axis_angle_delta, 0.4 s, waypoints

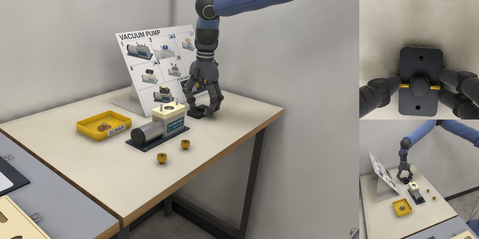R 858 -301 23, 1 0 -100, -96 -28 -1, 50, tips 0 -36 176, 15 36 178, -15 36 177. Base. Camera 71 351 444, 74 -53 -42, -56 -83 5

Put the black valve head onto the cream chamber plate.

position: -0.3 1.0 2.7; rotation: 0.28 0.39 -0.88 0.5; gripper: 3.5; thumb: 0.0 2.6 -0.9; index: 0.0 -2.1 -0.5; middle: 0.0 -2.1 -0.5
base: 0.0 0.1 0.0
